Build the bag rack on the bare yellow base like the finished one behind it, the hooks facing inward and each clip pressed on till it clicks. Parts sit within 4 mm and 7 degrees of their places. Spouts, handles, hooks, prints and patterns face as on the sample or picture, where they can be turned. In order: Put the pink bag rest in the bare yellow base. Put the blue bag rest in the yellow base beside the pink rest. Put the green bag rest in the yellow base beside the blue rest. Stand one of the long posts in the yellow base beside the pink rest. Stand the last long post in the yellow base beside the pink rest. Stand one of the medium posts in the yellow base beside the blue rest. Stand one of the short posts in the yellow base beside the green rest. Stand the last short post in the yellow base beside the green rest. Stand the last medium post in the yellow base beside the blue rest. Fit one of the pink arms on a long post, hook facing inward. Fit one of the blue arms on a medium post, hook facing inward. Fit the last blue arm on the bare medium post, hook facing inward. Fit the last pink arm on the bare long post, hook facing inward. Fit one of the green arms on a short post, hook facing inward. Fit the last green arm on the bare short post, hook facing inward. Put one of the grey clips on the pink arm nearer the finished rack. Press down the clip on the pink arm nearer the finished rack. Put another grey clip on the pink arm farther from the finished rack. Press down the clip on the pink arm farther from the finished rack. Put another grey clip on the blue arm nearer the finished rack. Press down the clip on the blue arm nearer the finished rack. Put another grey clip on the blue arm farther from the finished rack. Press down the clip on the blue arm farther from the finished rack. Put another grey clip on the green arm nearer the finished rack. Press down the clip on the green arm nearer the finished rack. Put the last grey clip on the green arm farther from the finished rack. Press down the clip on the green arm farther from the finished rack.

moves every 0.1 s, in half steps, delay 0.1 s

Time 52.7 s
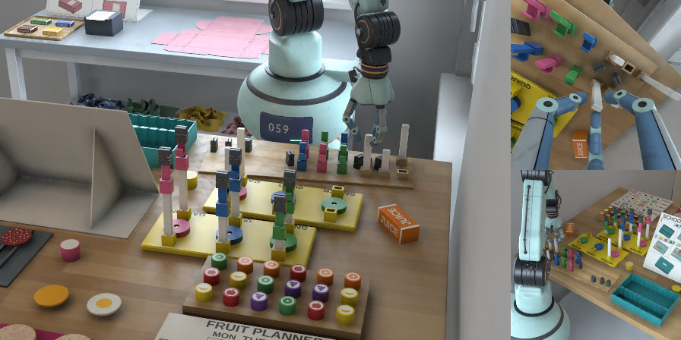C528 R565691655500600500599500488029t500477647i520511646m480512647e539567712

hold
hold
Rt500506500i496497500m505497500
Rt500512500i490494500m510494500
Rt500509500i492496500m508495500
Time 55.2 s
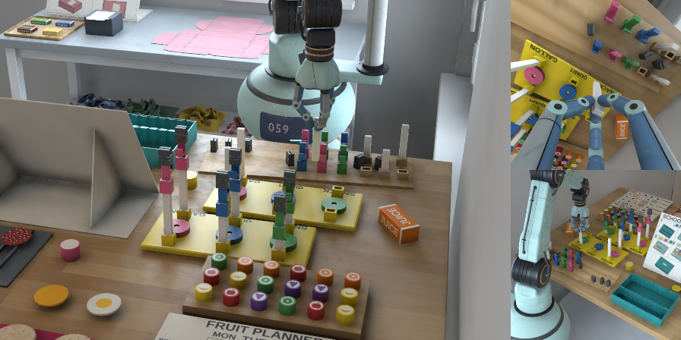C528 R532675639501600502598500479007t500490646i511506646m490506646e527566712

R434522468
R457526479
R480524490499500503500
R492514496
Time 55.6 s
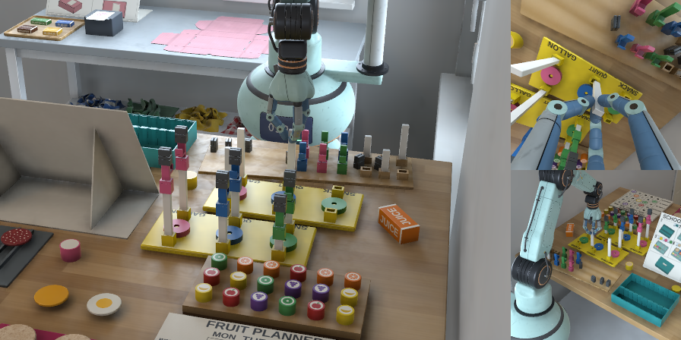C528 R520679633501600502597499477007t500490646i511506646m490506646e522570705

Ri486493492m514494492
hold
hold
hold
hold
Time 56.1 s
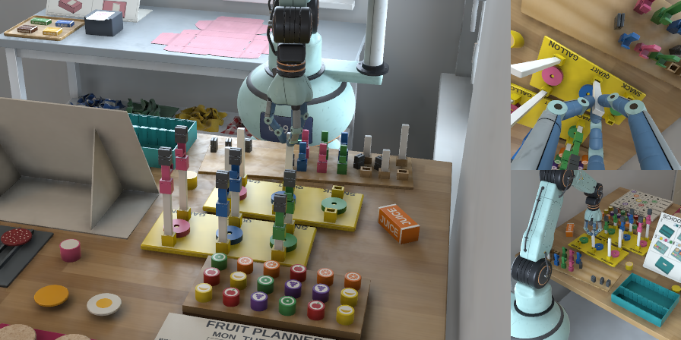C528 R519681632500600501597500477006t500490646i511506646m490506646e522571704

R503500501
hold
hold
hold
R500510500497500499500
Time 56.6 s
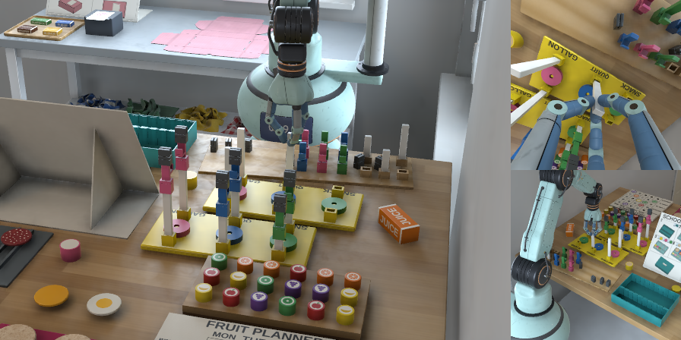C528 R520681632500600501597500477006t500490646i511506646m490506646e522570705

R498518501497502497500
R498518501
R499512498497500499500
R501510497
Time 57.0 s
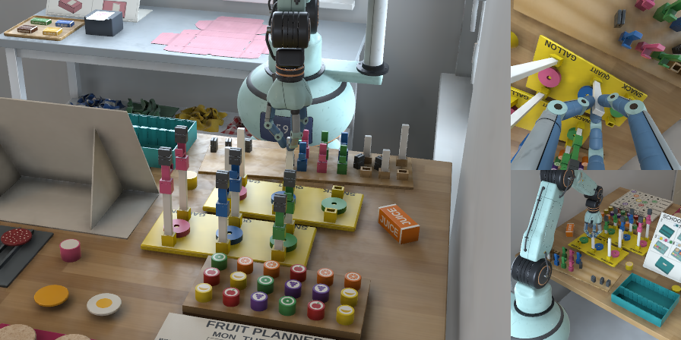C528 R519684632502600500597498477006t500490646i511506646m490506646e522571704

R501508502
hold
R500502500
hold
Ri485494491m514495492
